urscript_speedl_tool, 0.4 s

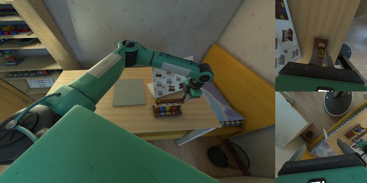R 516 195 22, 0 100 0, -89 0 45, 110. L 309 493 343, 0 100 0, 10 0 -100, 24. Base. Head 27 51. Camera 658, 0 78 63, 100 0 0

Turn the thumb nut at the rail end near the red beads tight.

speedl(in_tool([0.000, 0.000, 0.000, 0.00, 0.00, 0.00]), a=5) # right
rq_move(0) # right
speedl(in_tool([-0.001, -0.001, 0.000, -0.02, 0.00, 0.05]), a=5) # left
rq_move(176) # left
set_base([0.000, 0.000, 0.000])
set_head([0.00, 0.00])
